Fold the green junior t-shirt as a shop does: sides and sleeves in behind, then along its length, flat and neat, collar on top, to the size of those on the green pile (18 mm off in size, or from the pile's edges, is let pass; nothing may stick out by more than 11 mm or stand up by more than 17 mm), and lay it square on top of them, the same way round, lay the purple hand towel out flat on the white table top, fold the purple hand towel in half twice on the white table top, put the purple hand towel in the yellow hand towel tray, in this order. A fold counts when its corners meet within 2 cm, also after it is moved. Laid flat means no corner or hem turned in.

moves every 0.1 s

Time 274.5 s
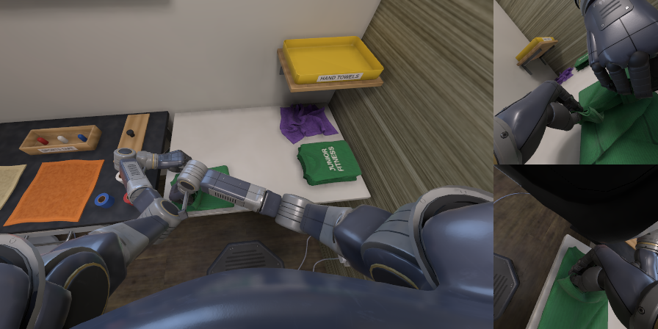C560 R445667307520598502402520508000t514543624i522552626m503552625r488547622l472549609e534621284 L441667341546589504415545474000t513462624i522450626m504449626r487453622l472451609e441620279 E494560

R500512499 L500512498500500499500
R501504499500500500500
hold
hold
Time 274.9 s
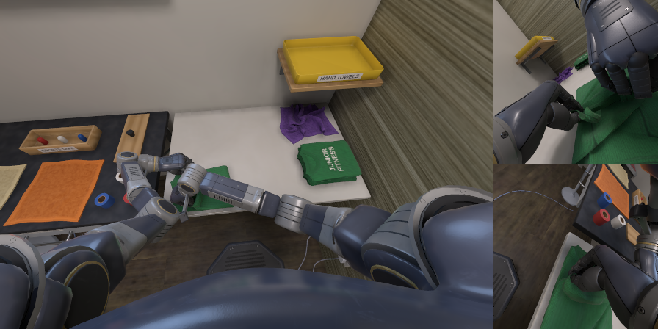C560 R445671307521598502402521507000t514543624i522552626m503552625r488547622l472549609e533621283 L441670341547588504415546474000t513462624i522450626m504449626r487453622l472451609e440619279 E494560

hold
hold
hold
L502499500
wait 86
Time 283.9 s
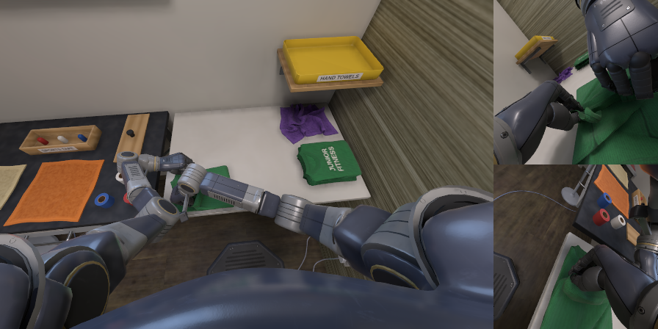C560 R445670307521598502402521507000t514543624i522552626m503552625r488547622l472549609e533621283 L441670341547588504415546474000t513462624i522450626m504449626r487453622l472451609e440619279 E494560

R499499499500500503500 L500500499
R496499499499499506500 L499500498
R495500499499498508500 L498500498
R494500499499497510500 L498500498
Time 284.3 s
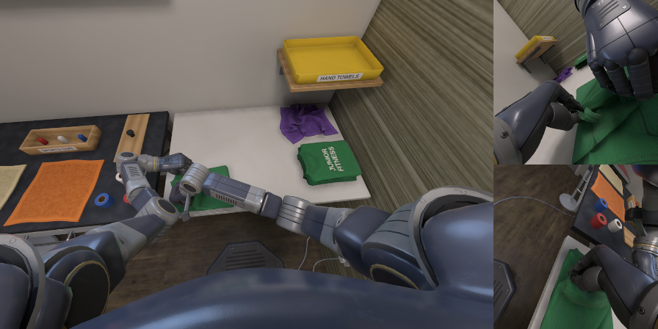C560 R443671307513599501401513506000t514543624i522552626m503552625r488547622l472549609e535622282 L440671340547588504415546474000t513461624i522450626m504449626r487453622l472451609e440619279 E494560

R492500498499497511500 L498500499
R492501498499497511500 L498500499
R492501498499498511500 L497500498
R493500499499498511500 L497500498
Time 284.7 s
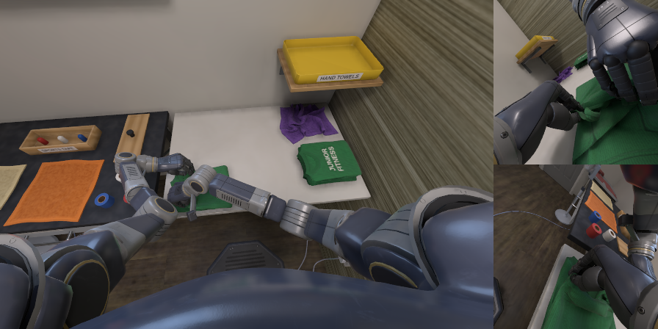C560 R438671306497600500400497502000t513543624i522552626m503552625r488547622l472549609e538623280 L438671340547588504415546474000t513461624i522450626m504449626r487453622l472451609e439619280 E494560

R494500498499498509500 L498500499
R495500498499498507500 L499500499
hold
Ri496473486
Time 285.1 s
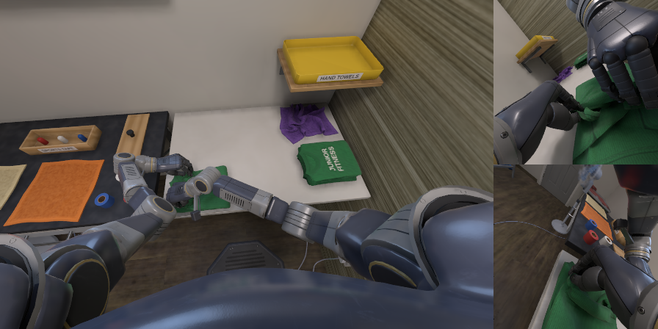C560 R435671306487599498401487499000t513543624i522552626m503552625r488547622l472549609e539624279 L437671340547588504415546474000t513461624i522450626m504449626r487453622l472451609e438619280 E494560

R501500499500500501500
hold
hold
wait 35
Rt508543473m502487493r500501500 L501500499t508458476i496527486m501514492
